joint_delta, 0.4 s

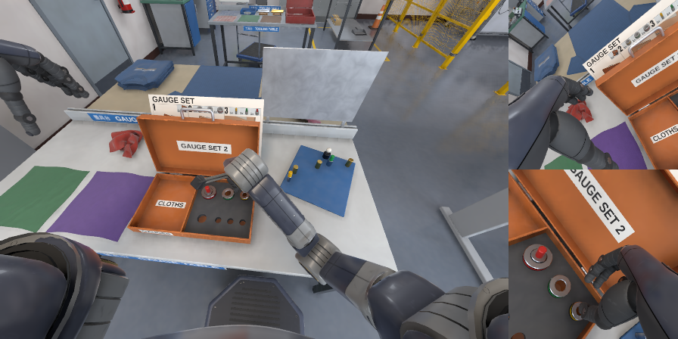R joints -27 34 -25 101 -4 -99 28, 422 102 117, 1 1 -100, 92 39 1, 28, tips 15 25 124, 24 68 126, 6 68 126, -10 40 66, -21 39 59. L joints 89 99 -38 98 99 -104 15, 368 399 414, 0 0 -100, -100 0 0, 96, tips 15 12 123, 21 -106 124, 4 -106 125, -13 -107 122, -28 -104 102. Torso joints 551. Base. Head 5 52. Camera 107 9 605, 61 5 -79, 9 -100 0

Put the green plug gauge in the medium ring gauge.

R616436539603578485335500t500500500i500500500m500500500r500500500l499500499 L500500499500499500499500
